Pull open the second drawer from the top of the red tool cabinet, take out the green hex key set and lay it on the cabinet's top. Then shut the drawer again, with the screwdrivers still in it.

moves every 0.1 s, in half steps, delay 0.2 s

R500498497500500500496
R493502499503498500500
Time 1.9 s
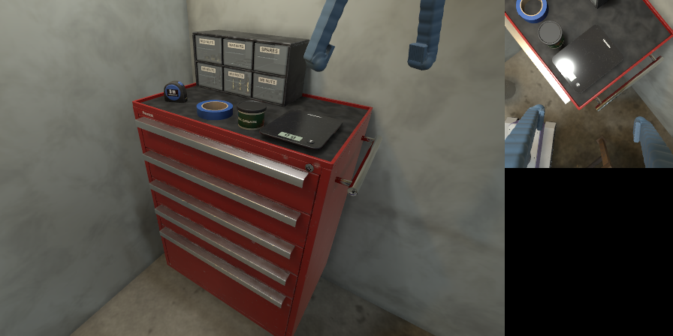C533 R553527377500600500597500523190e505373293

R482510496506496500490
R463524492513492498500
R449536490517490497490
R439542489518490495500
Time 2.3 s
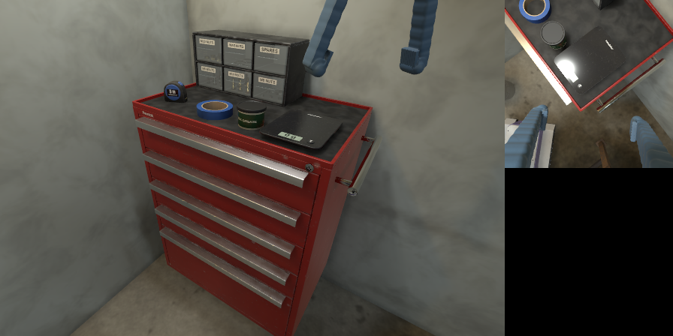C533 R548530377500600505596499527177e502370290

R436546489521488495490
R435548490521490492500
R436546489521492492491
R435548490520492491500
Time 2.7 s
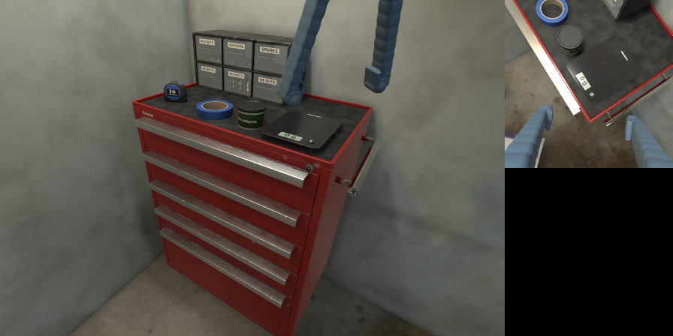C533 R535541375504598520594489533157e495362284

R438548493517492488491
R439548494514494488500
R436550497512494487490
R439552500512494484500
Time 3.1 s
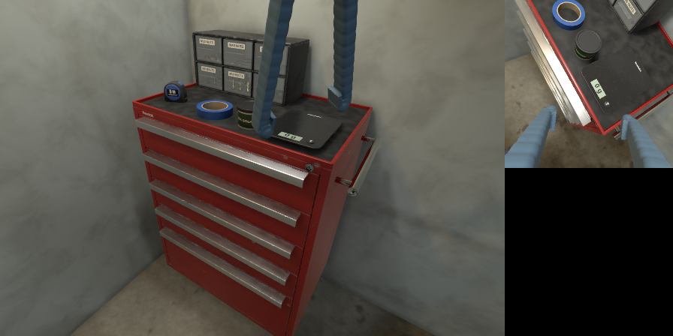C533 R520552373512594533590476536139e487360285

R436550503511494480491
R432552507509494479500
R435556507509492476491
R437558509509490473500
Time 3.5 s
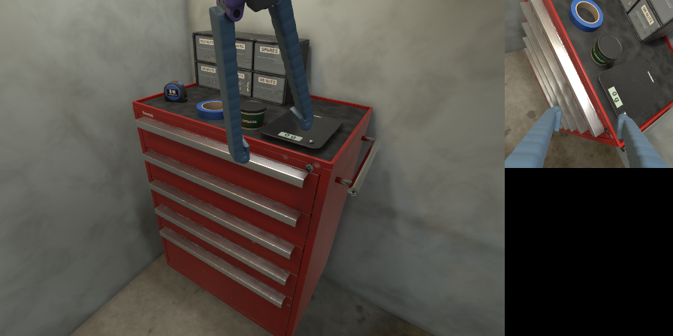C533 R507564372524588542584460537120e475368298

R437558509508490472500
R438556510508490472492
R444554513509490470500
R445552514509488470493
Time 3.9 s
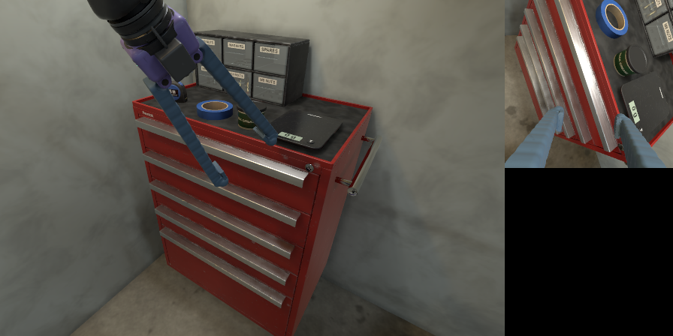C533 R493578374538578549570441540103e453386317

R447550515511488471500
R452548515511488474493
R455546515511488474500
R455546518514488474494
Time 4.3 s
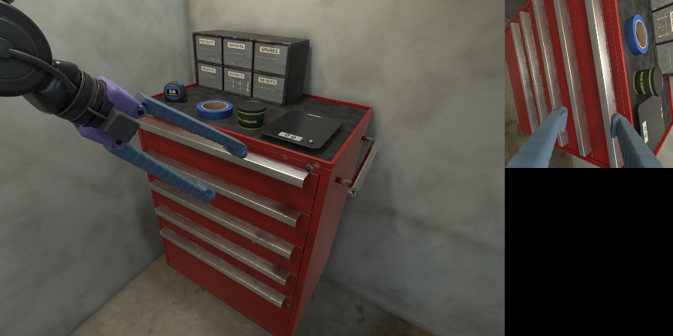C533 R482589378549565558552425540089e428413331

R457546519515488476500
R458544521516488477500
R459544522516486477494
R459544522518486478500
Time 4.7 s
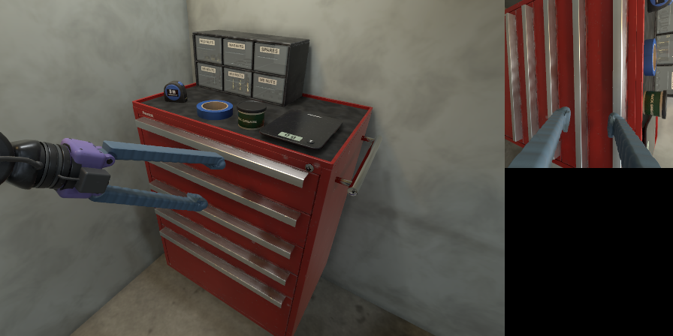C533 R472600382555549568534413536083e406442335

R462544522519488480495
R462544522522488483500
R461542524522488485500
R465538519521490487500
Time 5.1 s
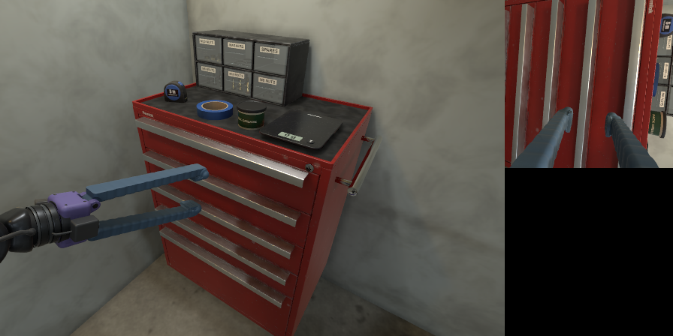C533 R464610388555530578517405525072e393474333

R472528515515490490500
R483516509510492496500
R494504503504496498497
R500500500500498500497
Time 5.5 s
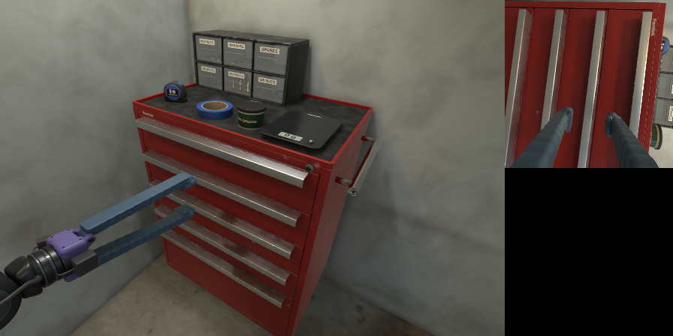C533 R457617391553516583508401514072e389496329

hold
R501496499
hold
hold
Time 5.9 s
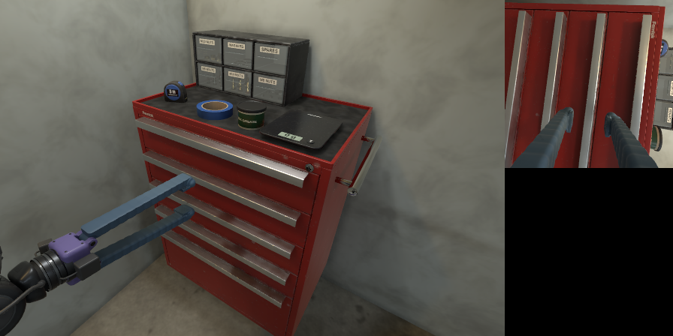C533 R457617391552516584508401514069e389496329

hold
hold
hold
R501494499
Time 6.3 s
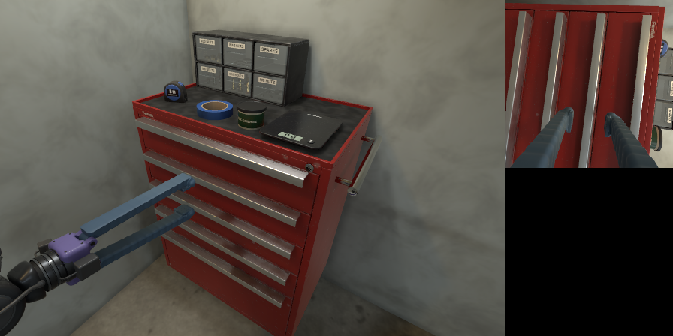C533 R457617391552516584508401514069e389496329

hold
hold
R501496499
hold
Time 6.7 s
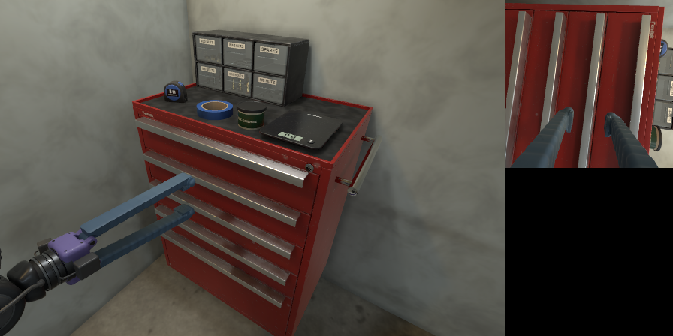C533 R457617391552516584508401514069e389496329

hold
R510500512500500500497
R520502528500500500490
R529504542
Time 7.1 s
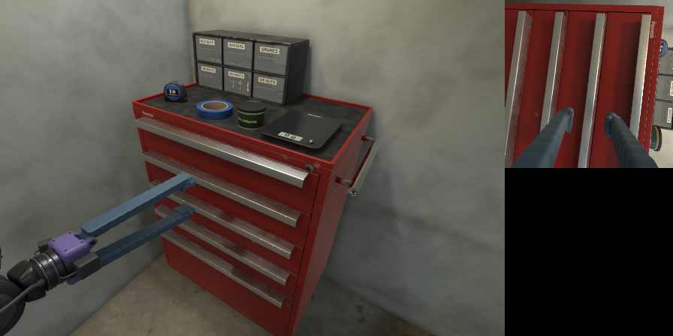C533 R458617392552516584508401514068e391496330

R532504550500498500493
R537506554
R537506554501498501496
R529504545
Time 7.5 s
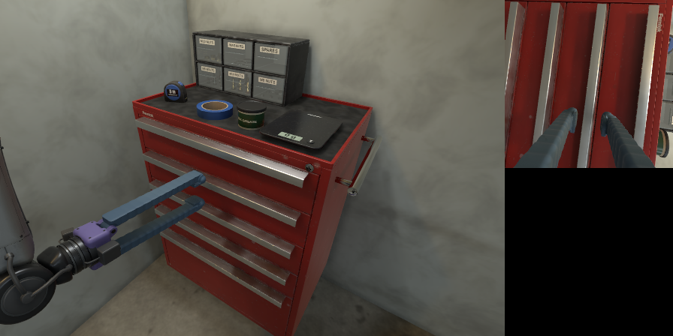C533 R465619403552515584507401514052e402496335

R522500532499498501500
R513498518
hold
R501498499500500500500
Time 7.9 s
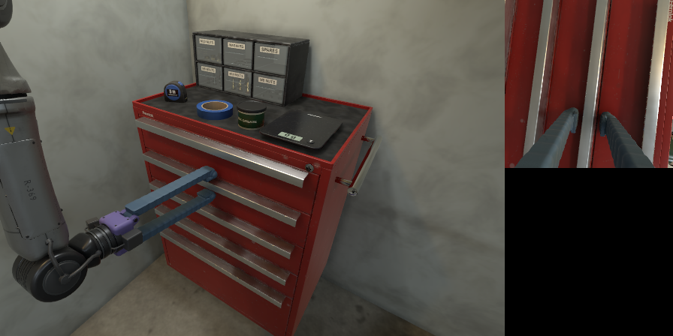C533 R470620411552516584508401514048e411496338

R500496497500500500460
R500496497500500500460
R501496499500500500460
R501496499500500500473
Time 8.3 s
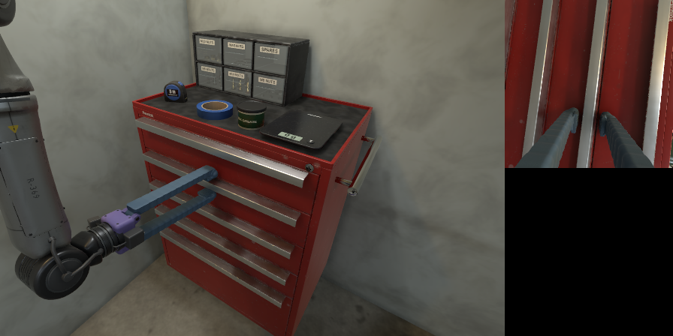C533 R470620411552516584508401514027e411496338

R500494497
R493494485
R482494469
R469494446
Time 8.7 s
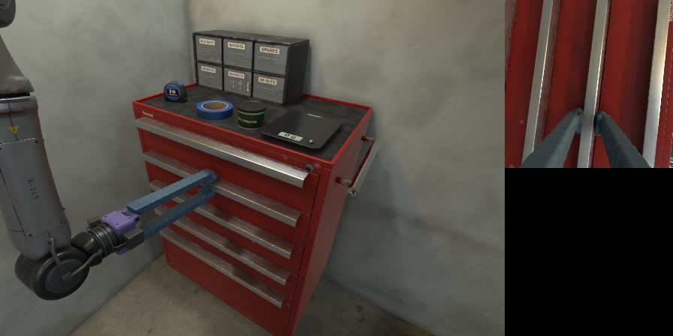C533 R469620411552516584508401513023e410496338

R456494425
R446494409
R443496407
R441496402
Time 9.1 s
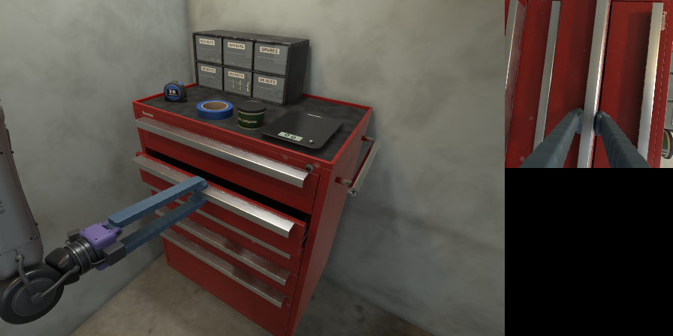C533 R461620397552515584508401513023e396499332

R441496402
R440496404
R440496404
R440496404
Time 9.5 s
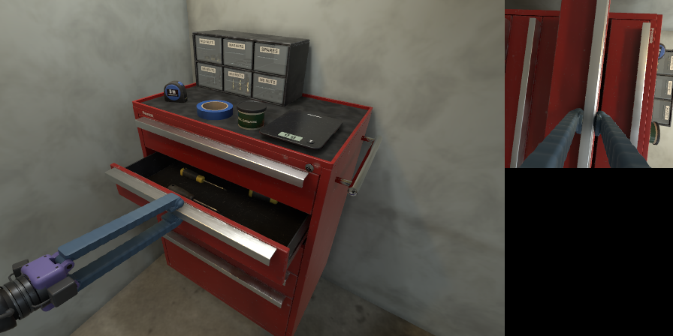C533 R448620376553515584507401513023e372502317

R441496405
R443496407
R447496413
R459496433
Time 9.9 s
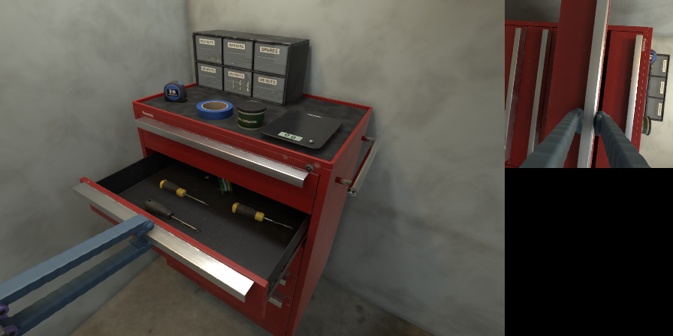C533 R436620356553514583507401512023e348505295

R474496455
R487496479
hold
hold
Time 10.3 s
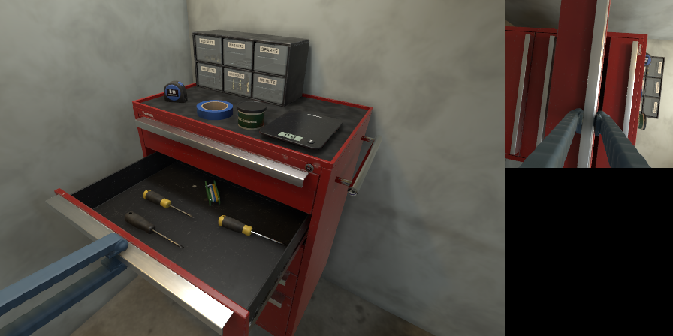C533 R429620345553514584507401512023e338506281

R491496486
R482496469
R472496454
R469496451
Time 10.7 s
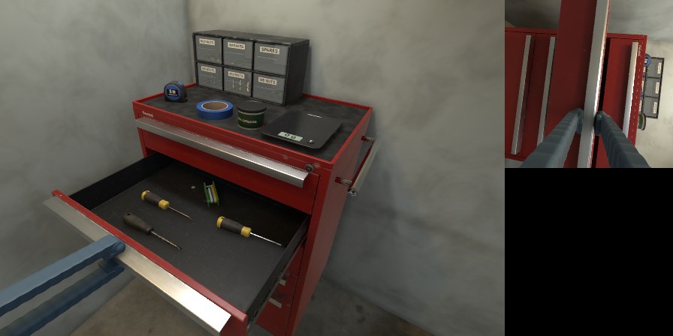C533 R428620342553514584507401512023e335506277

R474496455
R479496467
R490496482
R497496494
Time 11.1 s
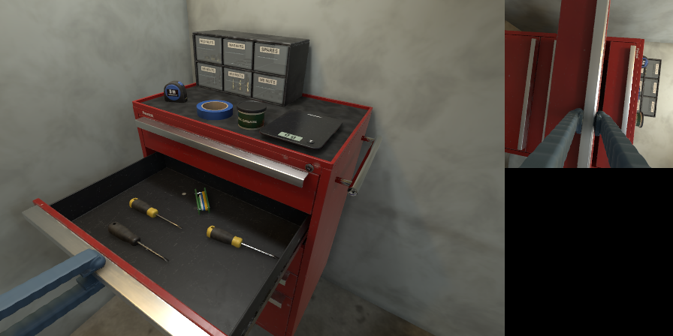C533 R422620333553514584507401512023e328505264

hold
hold
R500496500497498503527
hold
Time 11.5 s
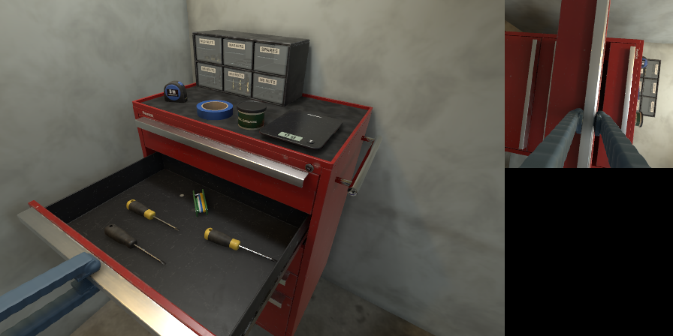C533 R422620333553514584507401512023e327505263

hold
hold
R496498490
R485494475
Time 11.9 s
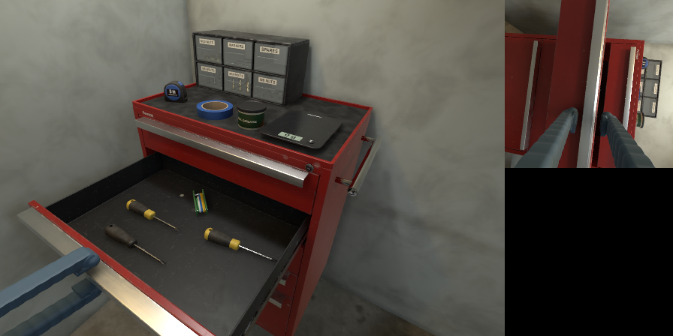C533 R422620333552516584508401513050e327504263

R478478465497500503500
R478452462492502512500
R484436473486504520500
R496432493485506522500
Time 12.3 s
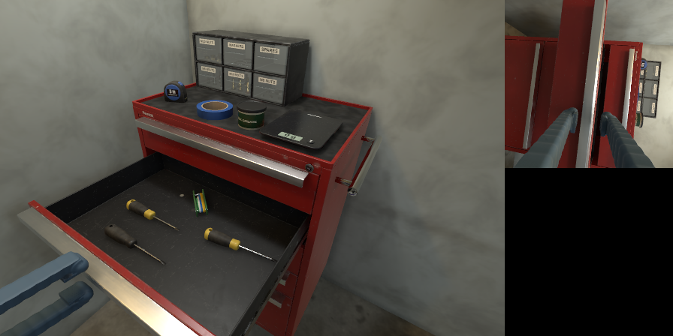C533 R418615326551520584512402516050e322496255

R504436507486508523500
R513444518488510524500
R519450526488512524503
R525462538489514526500
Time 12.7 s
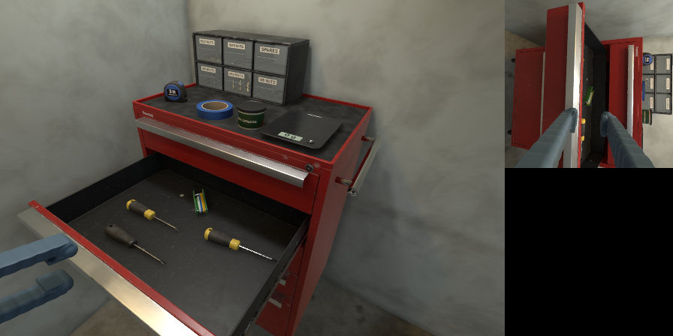C533 R418602327548539578530409527050e324463264

R531476546489514529500
R534488552491514527500
R537494554492512526500
R535498556495512526505
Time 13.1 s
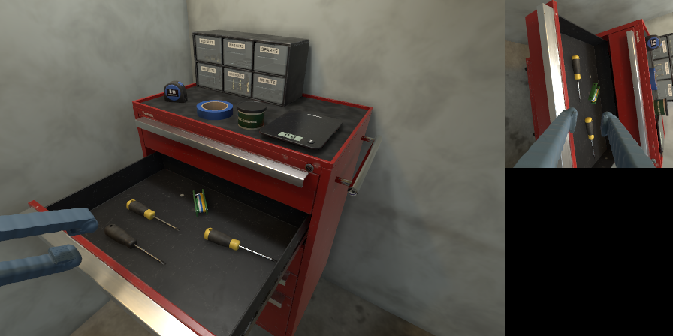C533 R424597336546556569551420531053e344437288

R537500554496510527500
R538500556496510527500
R538500556496510527500
R537500554496508527500
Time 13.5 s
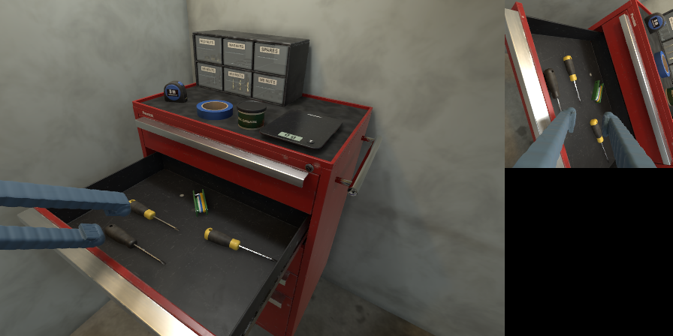C533 R432597349540567562569433528058e370423308

R537500554498506528505
R537500557498506528500
R537500557498508528500
R538500559499508530503
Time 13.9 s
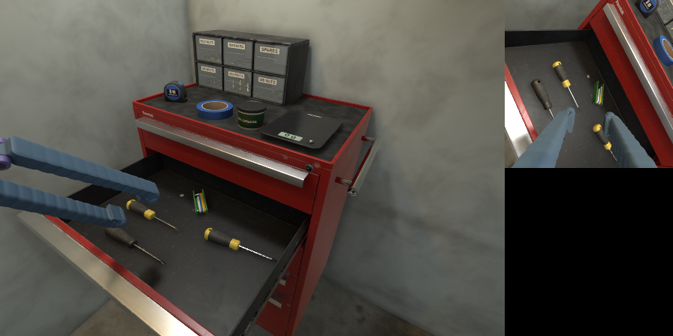C533 R440598362529576558582449525063e400412321

R540502560499506530500
R540504563499504530500
R541510564499504530500
R544516567498504531503
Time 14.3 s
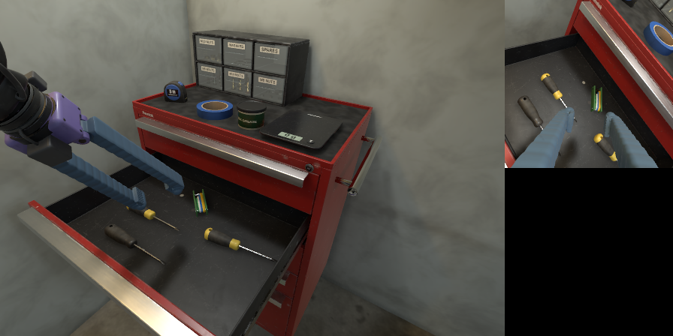C533 R448600375516582555593468521066e430405327

R545532565496502530500
R541544561494498527500
R535556553492496523500
R531560543492496517500
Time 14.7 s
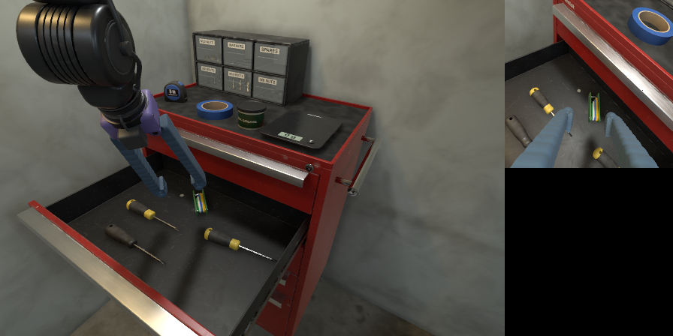C533 R457607390500586551598489519069e458408331

R522552532495494511500
R513538521496494507500
R507520510
hold
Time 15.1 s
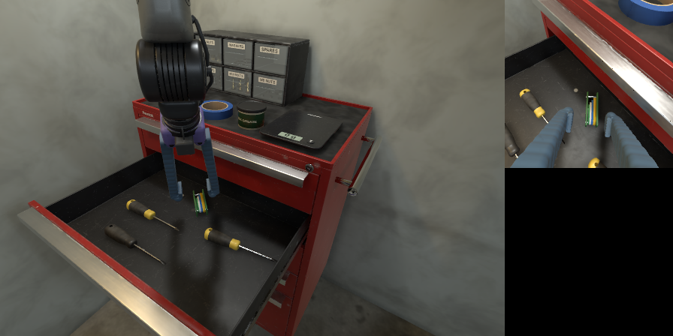C533 R462619398490588546597500523069e472418334

R499496499500500500500
hold
hold
hold
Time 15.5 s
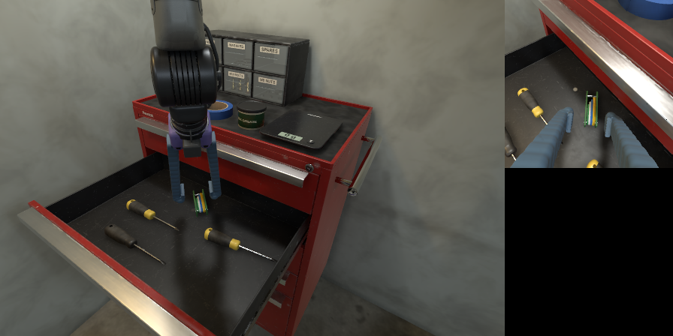C533 R463620398489588545597500523069e472419335

hold
hold
R499496499
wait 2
R503514508500498500496
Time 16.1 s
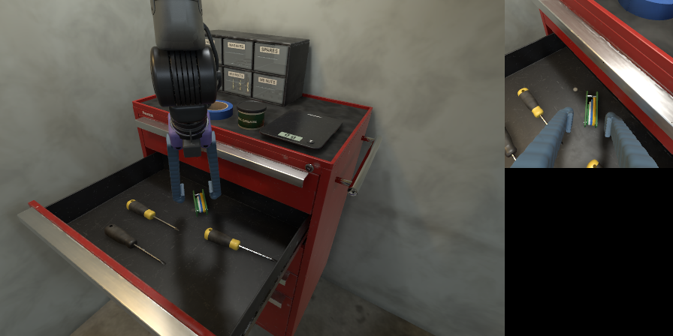C533 R462620398489588545597500523069e472419335

R506530520500496500493
R506542525
R505542527
R499542524503498500500
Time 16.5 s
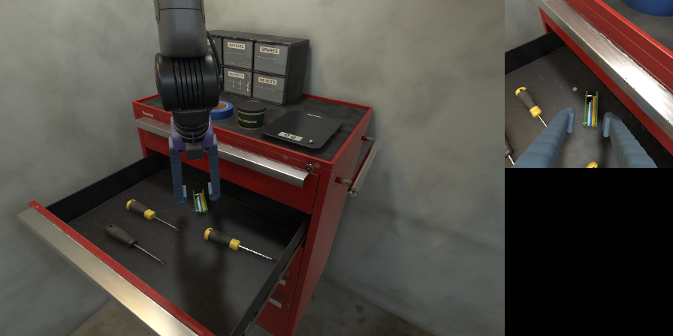C533 R463625401488589545597500525062e473425337

R498540523
R495538520
R495530514
R497514509
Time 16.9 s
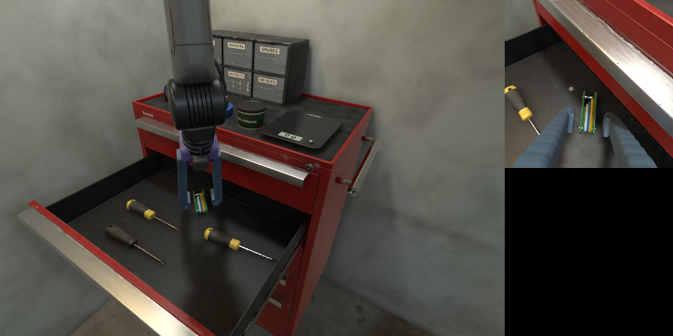C533 R463635407488588545597500526062e473436340

hold
R500496500
R500496500500500500460
R501498499500500500460
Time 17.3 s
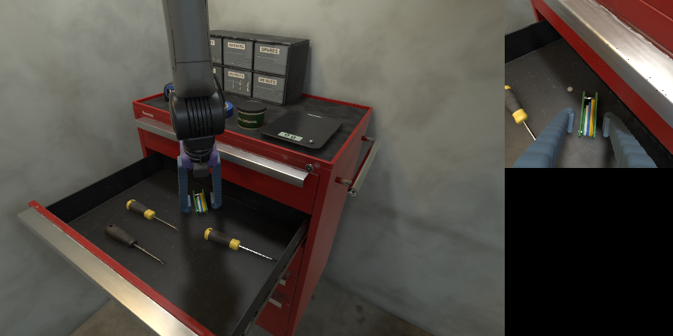C533 R462638409488588545597500526062e473438341

R501496499500500500460
R500496497500500500463
hold
hold
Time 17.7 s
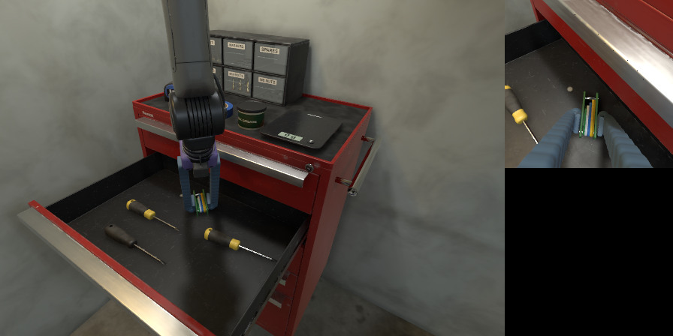C533 R462638409488588545597500526035e473438341

R494482489
R485468475
R475448457
R466432446
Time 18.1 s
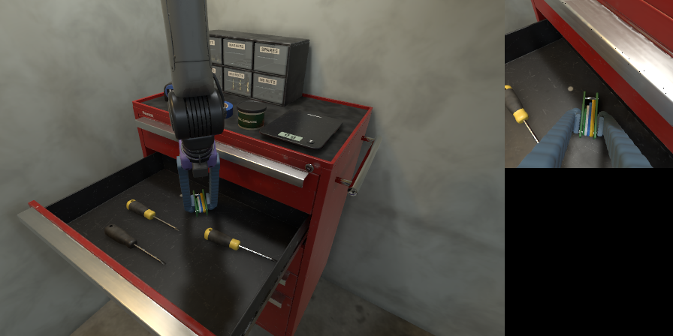C533 R461637407488588545597500526035e472435340

R466418446497502500500
R471406455494502500500
R479396469493504499500
R488392480493506499500
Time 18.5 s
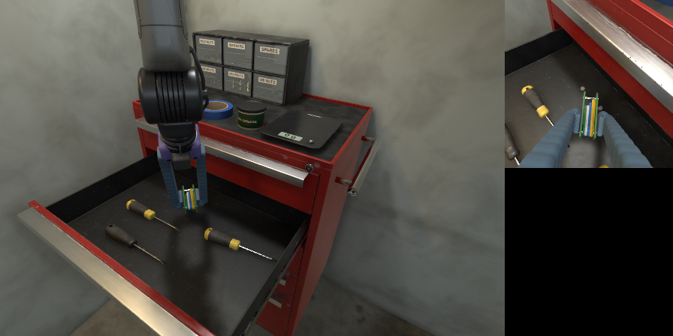C533 R455622396489588546597499524035e465418335

R493388485494506500500
R494388486496506499500
R494388486499506499500
R490388488499506499500
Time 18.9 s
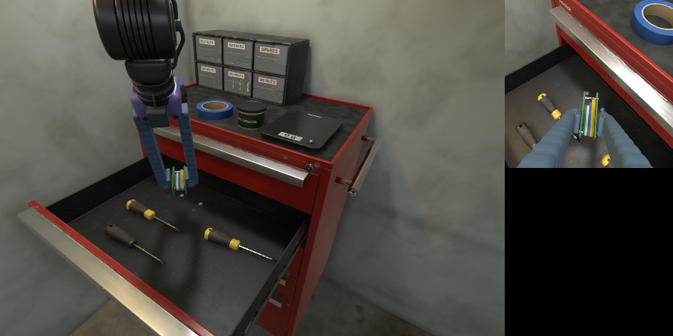C533 R452599392492590542598499520035e459395323

R496388490499508499500
R500388494499508499500
R507390504501508499500
R520394517503510500500
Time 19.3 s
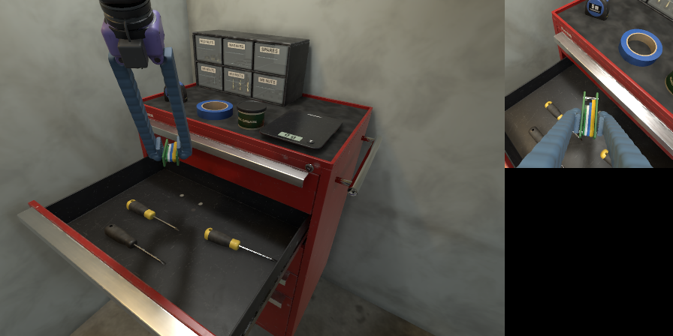C533 R451575390496591542599498515035e455375307

R536406535504514501500
R552422550506516500500
R564442566506516500500
R574460576504516498500
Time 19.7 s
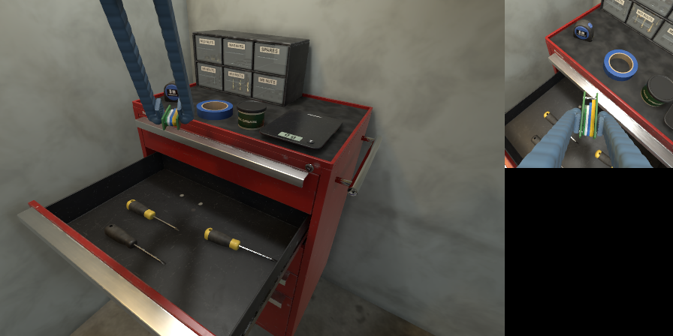C533 R456554395499590543600498506035e456364296

R581476580503516500500
R582484582504516501500
R585488582506514500500
R584490580506514500500
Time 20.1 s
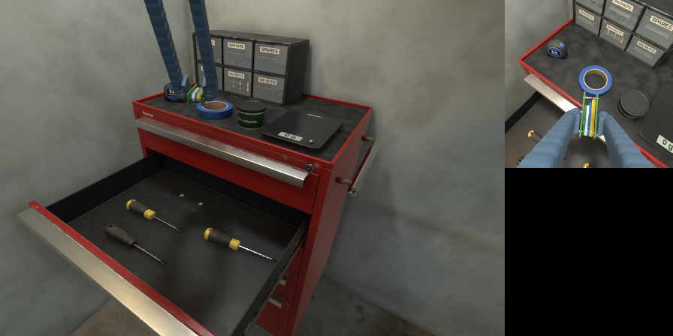C533 R470549411505590543600498494035e462368301

R582494579506514500500
R580494579504514498500
R581494577506514500500
R578496577507514498500
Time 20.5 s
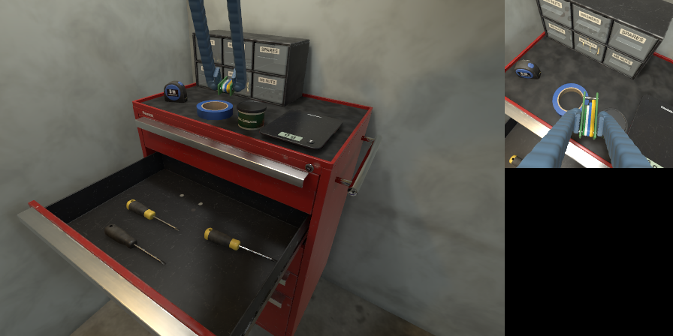C533 R487548429508590543599499484035e469377309

R572502572507512498500
R564510564507512498500
R542522540
R519530515
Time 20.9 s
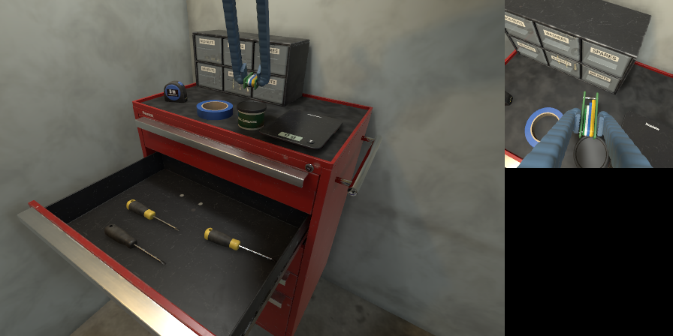C533 R502549446511589543597500475035e476389317

R504518501504502498500
hold
hold
hold
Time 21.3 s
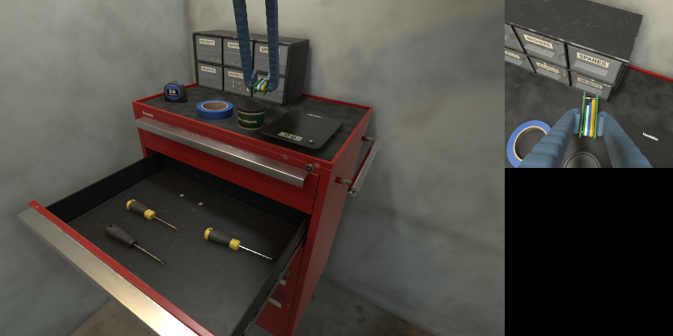C533 R506554450513588545596500472035e477393319

R501512499
R501530499
R501546499
R501552499
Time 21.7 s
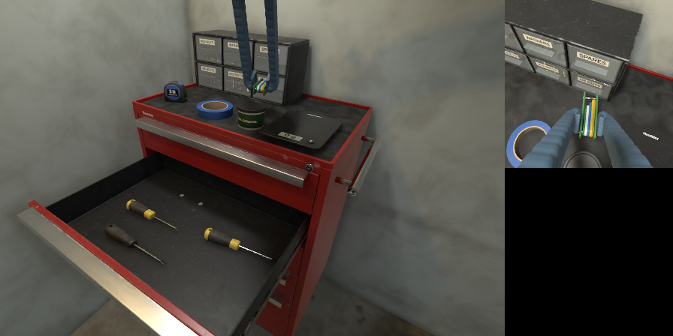C533 R506557450513589545596500472035e477395321

R500546497
R501534499
R500526497
R500520497500500500521
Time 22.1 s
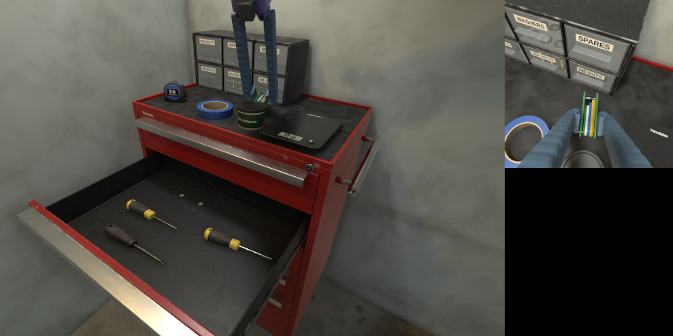C533 R507568450513588545596500472035e478401325

hold
R500500497
hold
hold
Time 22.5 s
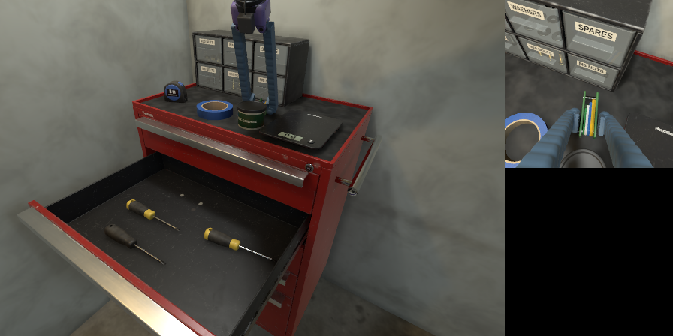C533 R507572450513588545596500472056e478403326

hold
R500478497
R500456497
R497428492503500500500
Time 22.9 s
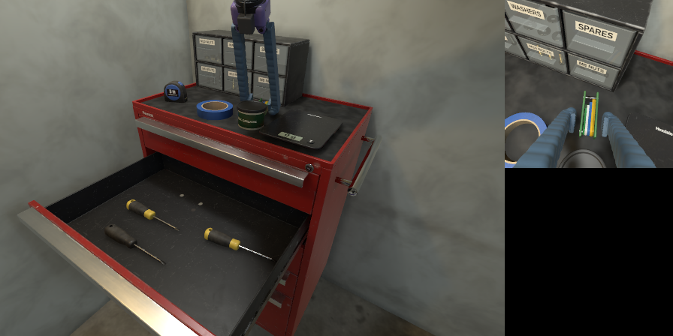C533 R507572450513588545596500472056e478403325

R490412482504502501496
R471422458502502504500
R453444436497502506495
R443470421493502507500
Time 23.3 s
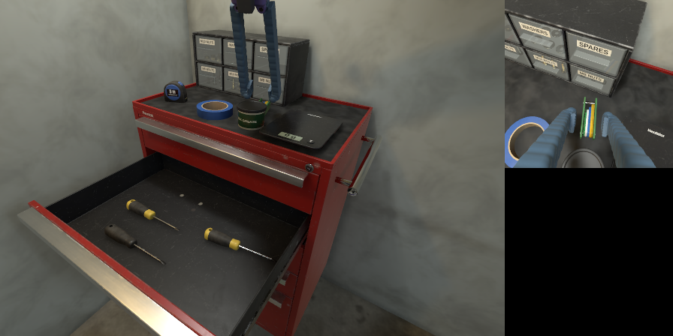C533 R505557448513587547596502471052e476390318

R437490412492502509495
R433500411492502509500
R433502411492502509496
R436504411492502509500
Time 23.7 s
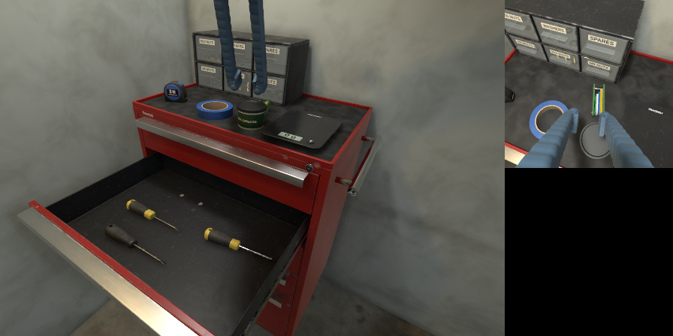C533 R492552430509589545595505470042e470378309

R436508411492502509496
R434516412490504510500
R436520414489504509500
R437526415490504507500
